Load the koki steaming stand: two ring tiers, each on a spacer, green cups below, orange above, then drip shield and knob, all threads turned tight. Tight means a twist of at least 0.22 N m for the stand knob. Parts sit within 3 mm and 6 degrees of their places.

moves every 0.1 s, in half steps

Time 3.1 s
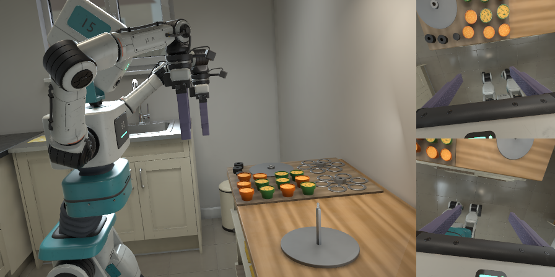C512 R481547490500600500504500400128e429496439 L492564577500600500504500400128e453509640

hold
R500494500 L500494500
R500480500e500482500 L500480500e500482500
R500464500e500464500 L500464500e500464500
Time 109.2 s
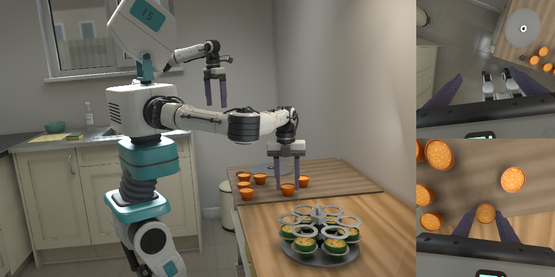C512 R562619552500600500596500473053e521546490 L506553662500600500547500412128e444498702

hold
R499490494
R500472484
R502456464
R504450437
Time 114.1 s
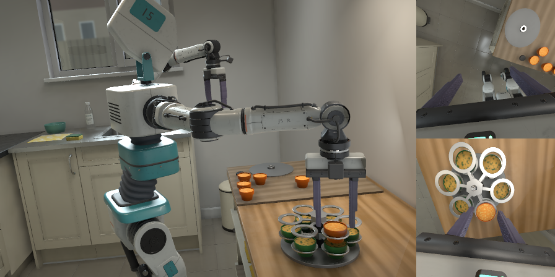C512 R568601448500600500596500473064e496537471 L506553662500600500547500412128e444498702

R477436556e465500484
R468446577e457498484
R461460588e460498485
R460480593
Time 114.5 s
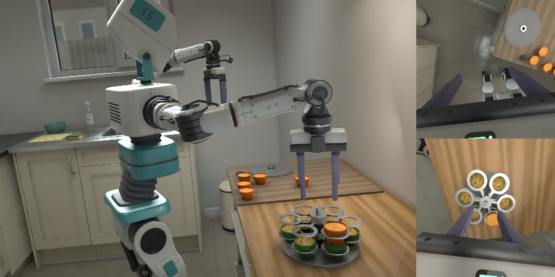C512 R562591461501600499596499473064e487537468 L506553662500600500547500412128e444498702

R459494599
R457510599
R457520599
R459524599
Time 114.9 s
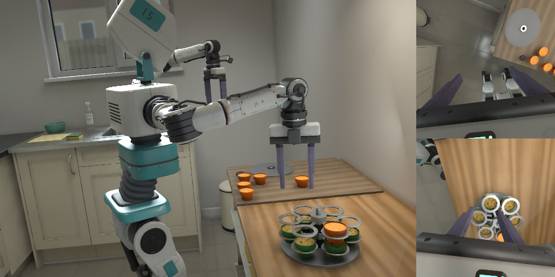C512 R553591485501600499596499473064e481536466 L506553662500600500547500412128e444498702

R459528597
R459528597e502502500
R459528597e510504502
R459528597e519506505
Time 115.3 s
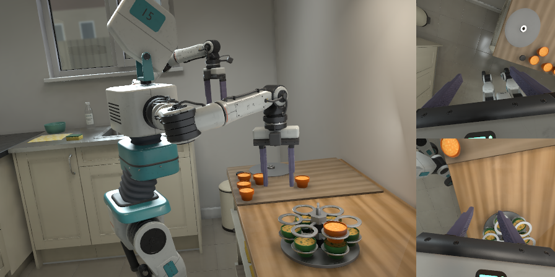C512 R544596505501600499596499473064e481536466 L506553662500600500547500412128e444498702

R457528597
R459526597
R459526595
R459526595
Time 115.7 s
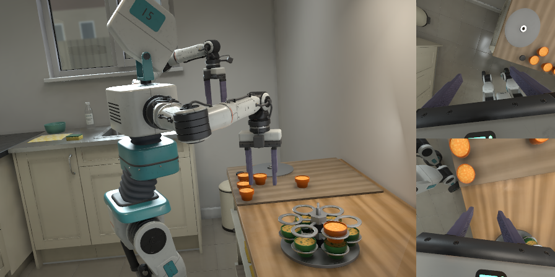C512 R535602526500600499596499473064e488537468 L506553662500600500547500412128e444498702

R459528595
R460530591
R464532584
R474536560
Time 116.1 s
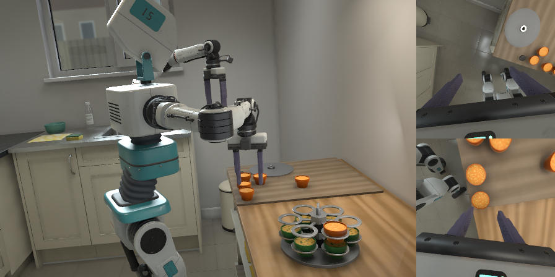C512 R527609546500600499596500473064e504540475 L506553662500600500547500412128e444498702

R484534535
R492522517
hold
hold
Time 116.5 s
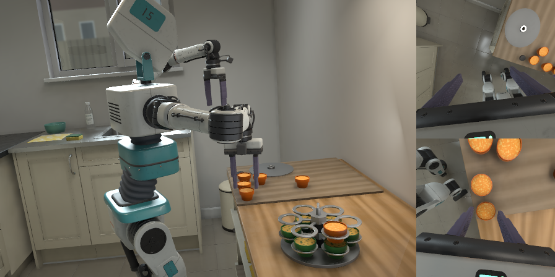C512 R525614551500600500596500473064e508542478 L506553662500600500547500412128e444498702

hold
hold
hold
R500500498
hold
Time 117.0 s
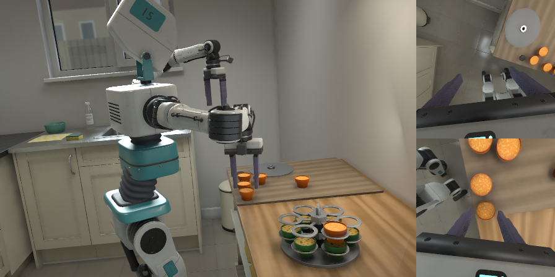C512 R525613551500600500596500473064e508541478 L506553662500600500547500412128e444498702

hold
hold
R502512500
R502524500
R500524500
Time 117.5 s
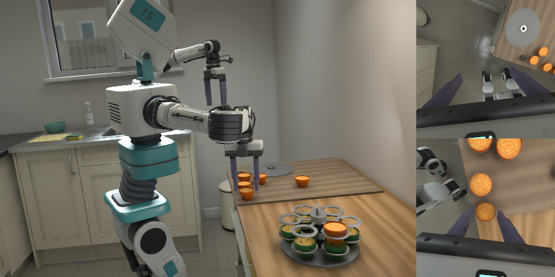C512 R525615551500600500596500473064e508542478 L506553662500600500547500412128e444498702

R500518500
R500510500
R500504500
hold
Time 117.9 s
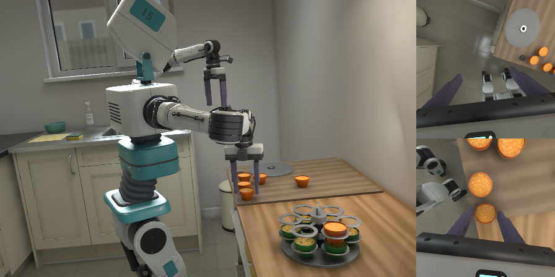C512 R525619551500600500596500473064e508542478 L506553662500600500547500412128e444498702

R500500500500500500486
hold
hold
hold
R500498498
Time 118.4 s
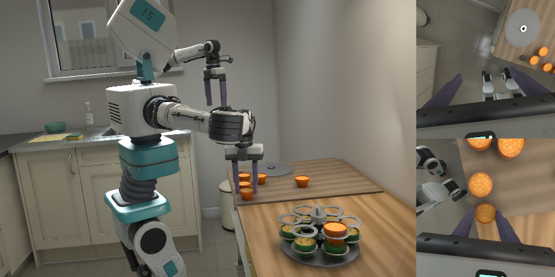C512 R525619551500600500596500473053e508542478 L506553662500600500547500412128e444498702

R508484485
R515468469500500500496
R529462445
R540462423
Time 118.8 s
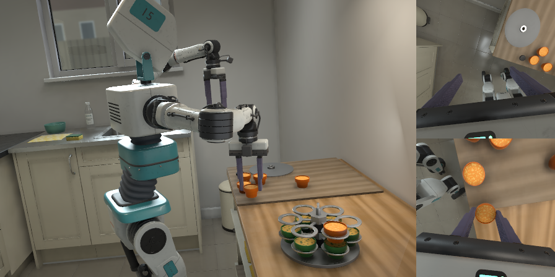C512 R530612542500600500596500473053e502540474 L506553662500600500547500412128e444498702

R545464412e434484464
R544466408e440492474
R546468408e449496480
R546470408
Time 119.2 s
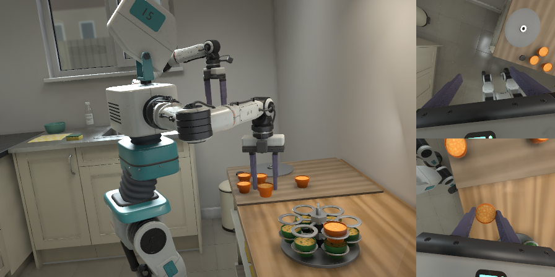C512 R538606524500600501596501473053e488537468 L506553662500600500547500412128e444498702

R546470408
R546470408
R546474406
R548478406
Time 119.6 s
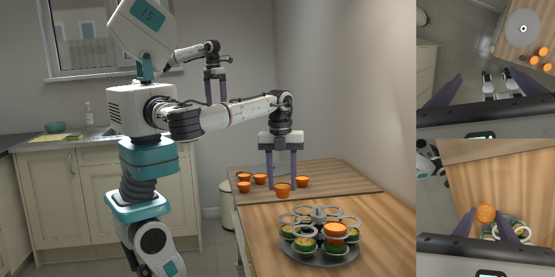C512 R549599501499600501596501473053e483536466 L506553662500600500547500412128e444498702

R546484408
R545492414e510504502
R537500430e512508503
R526504451
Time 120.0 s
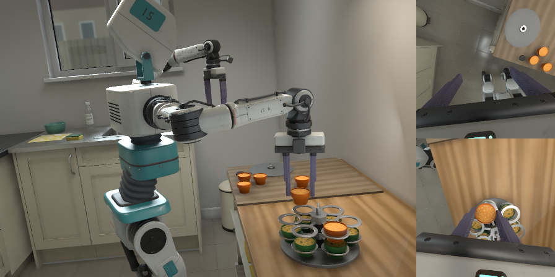C512 R557597484499600501596501473053e485537467 L506553662500600500547500412128e444498702

R514504475
hold
R500500500
hold
hold
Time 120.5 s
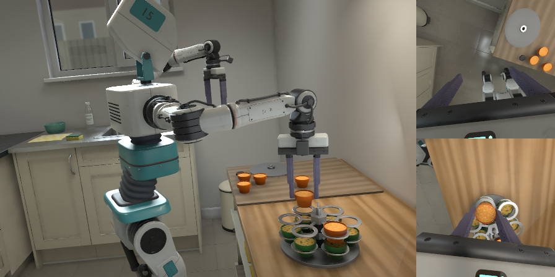C512 R559598482500600500596500473053e485537467 L506553662500600500547500412128e444498702

R500506500
R500514500
R500526500
R500536502
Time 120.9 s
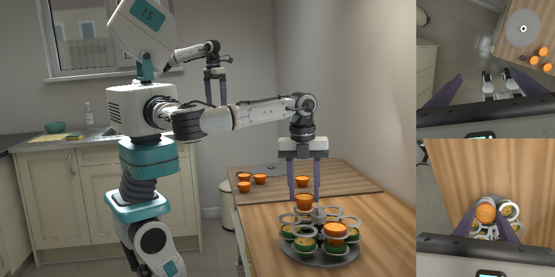C512 R559601482500600500596500473053e485536467 L506553662500600500547500412128e444498702

R500532500
R500522500500500500511
R500510500
hold
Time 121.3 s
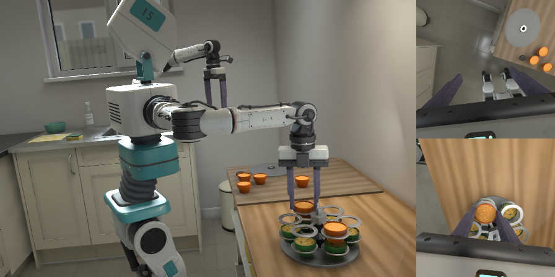C512 R558606482499600500596501473053e485536467 L506553662500600500547500412128e444498702

hold
hold
hold
R500496500
R500478502
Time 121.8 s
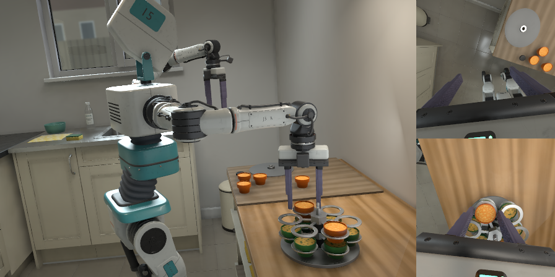C512 R559606482500600500596500473064e485536467 L506553662500600500547500412128e444498702

R496458507500502500500
R484454535500508500500
R472462567500514500500
R465482588500516500500
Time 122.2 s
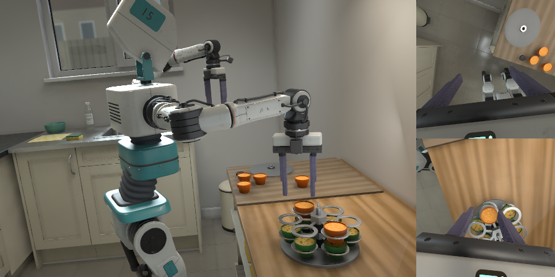C512 R556598488500600500595500469064e484536467 L506553662500600500547500412128e444498702

R461500598500518500500e506506501
R459512599500518502500
R461516600501518502500
R461518600502520500500
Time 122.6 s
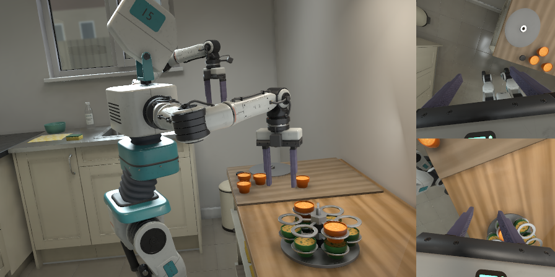C512 R547599511500600499589499455064e487537467 L506553662500600500547500412128e444498702

R461518600502520500500
R459518597502518500500
R461518598501518502500
R461516598501520502500
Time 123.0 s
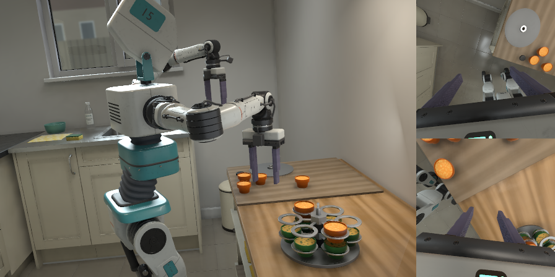C512 R539602533500600499582499443064e497538471 L506553662500600500547500412128e444498702

R461516598502520500500
R461518598502520500500
R461518598502518500500e578516555
R464520594502518500500e575514567
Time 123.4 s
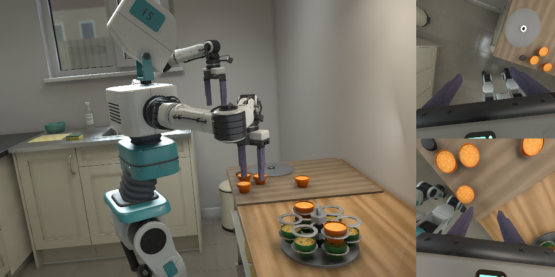C512 R530606554500600499573499432064e513542482 L506553662500600500547500412128e444498702

R466524586502518500500
R473530564502514500500
R483532537
R492520517502502500500
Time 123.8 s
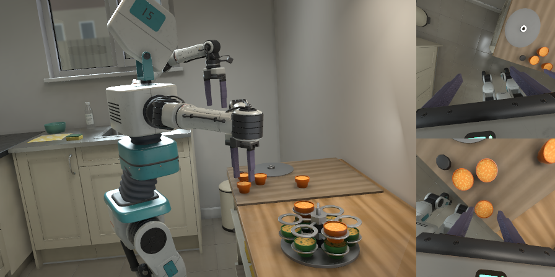C512 R525612568500600500566499425064e524546494 L506553662500600500547500412128e444498702

hold
hold
R500500500
R500502500
R502514500
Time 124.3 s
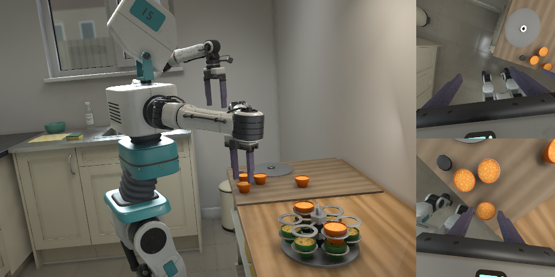C512 R524614569500600500566500425064e524546494 L506553662500600500547500412128e444498702

R502524499
R500526498
R500520498
R500510500
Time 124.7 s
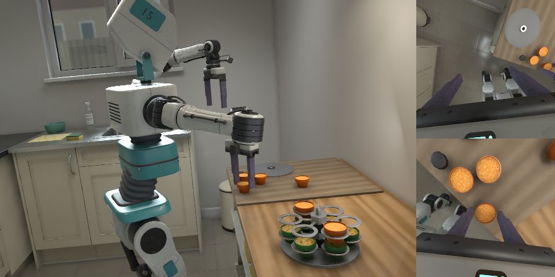C512 R525618569500600500566500425064e524548494 L506553662500600500547500412128e444498702

R500504500
hold
R500500500500500500486
hold
hold
